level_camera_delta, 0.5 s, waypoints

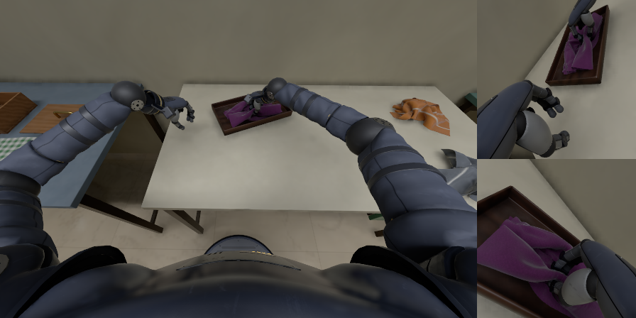R 77 522 601, -2 100 5, -38 -5 92, 0, tips 16 44 122, 23 57 124, 6 56 124, -10 43 56, -22 42 51. L -202 438 446, 4 100 7, -49 9 -87, 29, tips 15 -25 124, 23 -69 125, 6 -69 125, -10 -41 66, -21 -39 60. Base. Head 0 57. Camera 1401, 0 84 54, 100 0 0

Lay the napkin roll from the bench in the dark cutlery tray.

R501512496498500499500t501512495i499493497m500495498r500500500l500500500 L500500500500500500501t500500500i500501500m500500500l500500500 B500500500
